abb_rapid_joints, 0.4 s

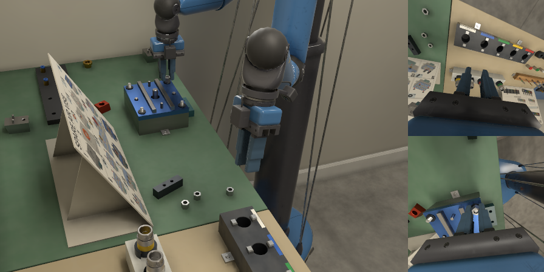R joints -21 -29 127 0 -97 -58, 243 -154 951, 0 0 -100, -98 19 0, 16. L joints 43 4 125 0 -114 -43, 366 483 1104, 20 18 -96, -2 98 18, 24. Torso joints 841. Base. Camera 829 1117 1711, -41 -71 -58, -88 47 4
T_ROB_R: MoveAbsJ [-20.7,-29.2,126.6,0.0,-97.5,-58.1], vmax, fine, tool0;
T_ROB_R: g_MoveTo 16.2;
T_ROB_L: MoveAbsJ [43.2,4.2,125.3,0.2,-114.0,-43.0], vmax, fine, tool0;
T_ROB_L: g_MoveTo 24.2;
Set_torso [840.6];
Set_base [0.0,0.0,0.0];

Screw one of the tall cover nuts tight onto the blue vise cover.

T_ROB_R: MoveAbsJ [-20.8,-29.1,126.6,0.1,-97.6,-7.2], vmax, fine, tool0;
T_ROB_R: g_MoveTo 7.2;
T_ROB_L: MoveAbsJ [43.2,4.2,125.1,0.2,-114.0,-43.0], vmax, fine, tool0;
T_ROB_L: g_MoveTo 24.0;
Set_base [0.1,0.1,0.0];
